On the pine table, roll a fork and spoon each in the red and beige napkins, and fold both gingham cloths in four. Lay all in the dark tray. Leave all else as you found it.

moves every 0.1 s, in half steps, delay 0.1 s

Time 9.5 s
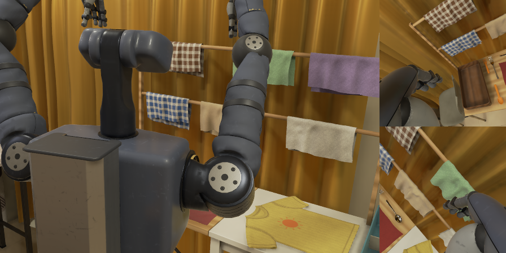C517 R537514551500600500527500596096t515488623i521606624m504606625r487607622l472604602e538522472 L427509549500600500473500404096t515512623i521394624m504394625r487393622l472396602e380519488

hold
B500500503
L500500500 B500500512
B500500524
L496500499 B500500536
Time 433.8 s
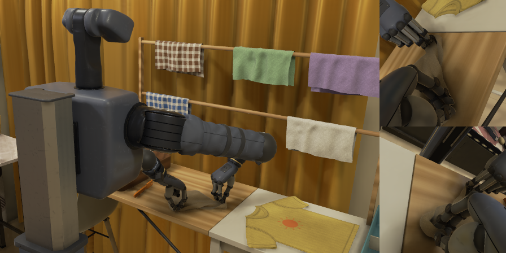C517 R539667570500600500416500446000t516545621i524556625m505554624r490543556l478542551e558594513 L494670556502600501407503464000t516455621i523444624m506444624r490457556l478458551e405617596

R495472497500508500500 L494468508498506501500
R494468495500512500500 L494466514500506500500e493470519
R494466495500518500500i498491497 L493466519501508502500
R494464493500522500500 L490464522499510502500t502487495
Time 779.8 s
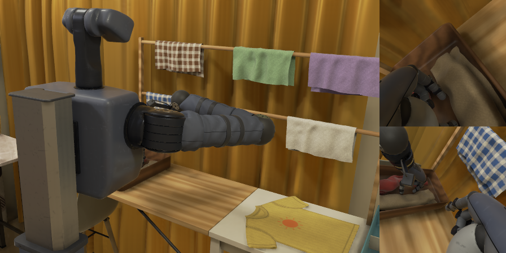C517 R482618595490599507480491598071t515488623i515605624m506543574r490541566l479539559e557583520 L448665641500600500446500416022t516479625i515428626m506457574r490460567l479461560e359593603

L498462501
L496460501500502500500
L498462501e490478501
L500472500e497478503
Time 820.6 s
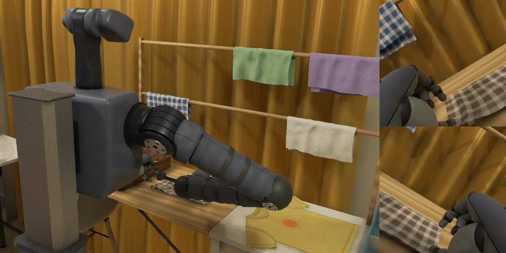C517 R514657565511583555540445574019t515523624i515571626m506543575r490540566l479539559e560611470 L469657596547583531447554435019t515477625i515430626m506457574r490460566l479461560e361612596

R499496502496492499500i500504500 L506498507497508503500
R499494502493490498500 L509496510497512505500
R499494502489488497500 L512494511496516507500
R501494504486484496500 L514494511495520510500
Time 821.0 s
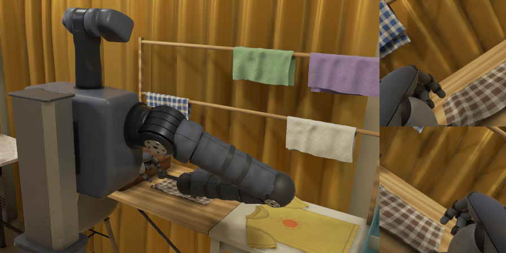C517 R514656565508585552535449579027t515517624i515576626m506543575r490540566l479539559e561608470 L471656597546585526441551438027t515482625i515424626m506457574r490460566l479461560e360609597

R501494504486482494500 L515492514495522512500
R499492504486480494500 L517492516495524512500
R498492507485478492500e513468509 L519492515496526514500
R498492507484476490500e514466511 L519492515496526514500e522444525
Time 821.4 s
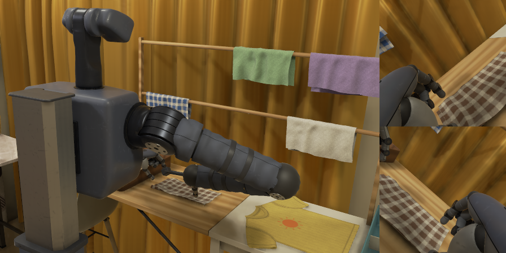C517 R514655566506590543521457588027t515517624i515576626m506543575r490540566l479539559e564603470 L475655600542590515426543448027t515482625i515424626m506457574r490460566l479461560e361601601

R498492507484476490500 L521492515498526513500e526440525
R497494505486476489500 L521494515498528513500
R497494505488474489500 L523494514498528513500
R498494507488474489500 L521494515500526513500
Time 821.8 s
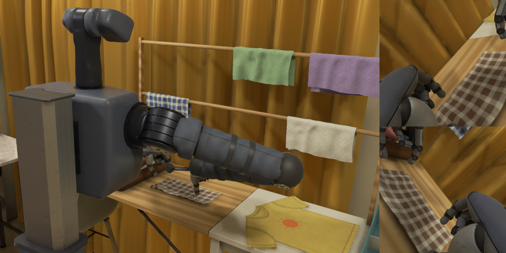C517 R513653567506594534500466594027t515517624i515576626m506543575r490540566l479539559e566596473 L479654603534594505413534464027t515482625i515424626m506457574r490460566l479461560e367589606

R498496507488476489500 L520494511502526512500
R496498507490478488500 L519496509502524512500
R494500508493478490500 L521500506501524510500
R493502511493478492500 L522502504503524510500
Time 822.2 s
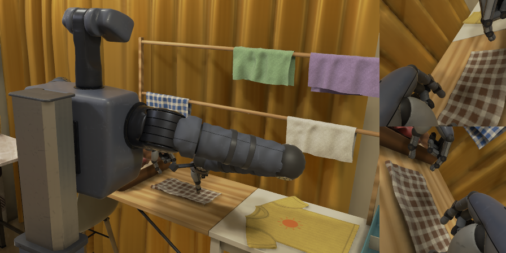C517 R513653569509596528480474595027t515517624i515576626m506543575r490540566l479539559e567591476 L483653605526597500405526482027t515482625i515424626m506457574r490460566l479461560e377574610

R489504514495476489500 L524502503503524510500
R486506517495474489500 L528504504503526510500
R483508520497474489500 L532508501505528509500
R481510520497472489500e499480546 L533510498504528507500
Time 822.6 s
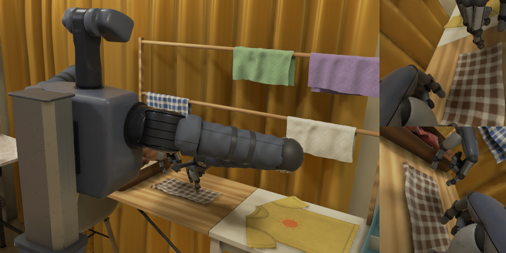C517 R510654572512596526461481590027t515517624i515576626m506543575r490540566l479539559e568589481 L489654606519598498402519502027t515482625i515424626m506457574r490460566l479461560e393562610

R480510523497472489500e498480549 L533510498504528507500
R478510525498472488500 L533510498505530509500
R476512524498472488500 L534510496507530508500e569500479
R478514523498474488500 L534512494506528507500e552514484
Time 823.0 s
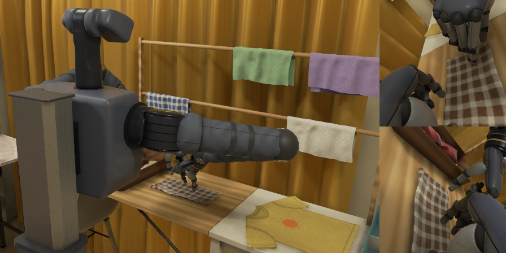C517 R505657577515595527440487579027t515517624i515576626m506543575r490540566l479539559e567585492 L496656605512599498404513525027t515482625i515424626m506457574r490460566l479461560e412555605

R478512525499476490500 L532514495506524505500e545516484
R478510523500476492500 L530514495506524505500e540522486
R479510521502478491500 L528512496506522505500e532524488
R482510518502480491500 L524510495505520503500e526522490
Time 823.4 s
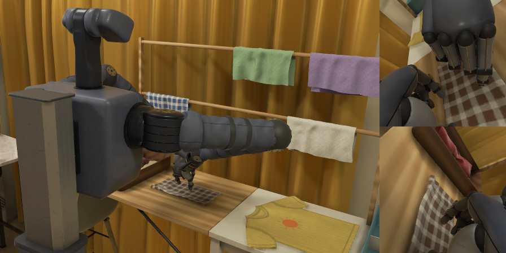C517 R501659582517594529426493567027t515517624i515576626m506543575r490540566l479539559e565582503 L503660604508600500410507544027t515482625i515424626m506457574r490460566l479461560e422559601

R486510515500484494500 L522508496505516503500e522520491
R488508514501486496500 L518506497503512503500e515520493
R490504509501490498500 L512504498502510501500
R493502506499494498500 L506504498
